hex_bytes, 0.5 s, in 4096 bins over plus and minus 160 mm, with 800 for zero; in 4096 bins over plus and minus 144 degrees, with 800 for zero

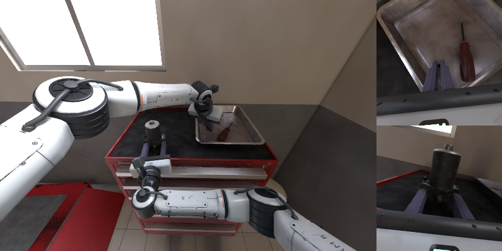R -140 357 421, -11 1 99, 99 -5 11, 55. L 105 356 509, 26 85 46, 87 0 -49, 8. Camera 389, 0 56 83, 100 0 0

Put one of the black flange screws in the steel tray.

800800800800800800A697C7801863801802800D81
